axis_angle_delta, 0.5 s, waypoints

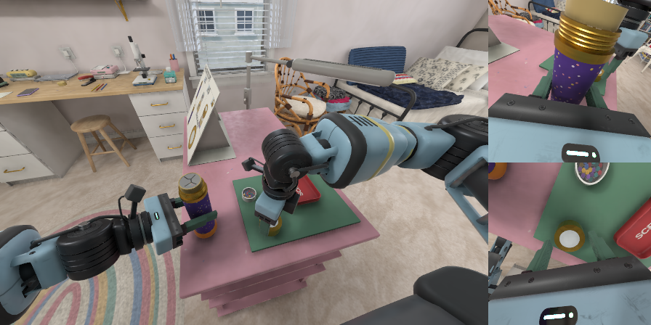R 431 -145 50, 0 0 -100, 68 -73 0, 70. L 482 10 92, 33 -91 -25, -94 -33 -2, 54. Base. Head -15 42. Camera 242 -22 435, 72 -19 -67, -26 -97 0

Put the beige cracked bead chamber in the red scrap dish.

right position: 0.3 0.8 14.5
left position: 0.0 0.0 0.0; rotation: -0.91 -0.07 0.41 0.1; gripper: 4.5
base: 0.0 0.0 0.0
